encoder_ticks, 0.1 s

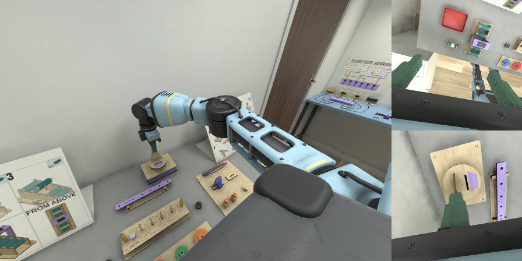R joints 105 18 -103 52 99 -82 -54, 622 -187 133, 0 0 -100, -100 5 0, 0. L joints 5 128 25 102 130 -93 24, 373 400 418, 0 0 -100, 0 -100 0, 110. Torso joints 493. Base. Head -37 35. Camera 117 -53 578, 66 -49 -57, -60 -80 0
3244,2253,880,2638,3170,1120,1432,0,2103,3509,2327,3204,3524,989,2324,110,493,0,0,2048,1630,2445

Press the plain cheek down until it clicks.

3237,2252,880,2635,3166,1125,1430,0,2102,3509,2327,3204,3524,989,2324,110,493,0,0,2048,1630,2445
